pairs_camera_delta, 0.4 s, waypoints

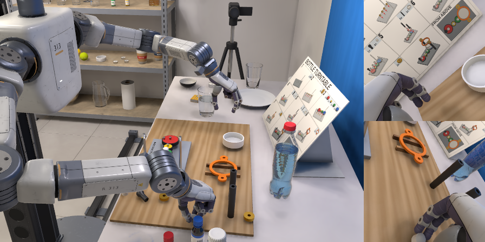R 30 244 935, 0 89 46, 77 -30 57, 11, tips 15 33 124, 24 59 125, 6 59 125, -9 40 62, -21 40 56. L 163 -51 1363, 0 89 46, -97 -11 22, 50, tips 15 -14 124, 24 -80 125, 7 -80 126, -10 -40 66, -21 -39 60. Camera 689, 0 -89 -46

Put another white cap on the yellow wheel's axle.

R: position x=-7 y=-88 z=-16 rotation rx=+0.2 ry=+0.8 rz=+0.8 grip=-11 thumb thumb_x=+0 thumb_y=+8 thumb_z=-2 index index_x=-1 index_y=-4 index_z=-2 middle middle_x=+0 middle_y=-4 middle_z=-1 ring ring_x=+0 ring_y=+1 ring_z=-4 little little_x=+0 little_y=+0 little_z=-3 | L: position x=+0 y=+0 z=+0 grip=+1 thumb thumb_x=+0 thumb_y=+0 thumb_z=+0 index index_x=+0 index_y=-1 index_z=+0 middle middle_x=+0 middle_y=-1 middle_z=+0 ring ring_x=+0 ring_y=+0 ring_z=+0 little little_x=+0 little_y=+0 little_z=+0
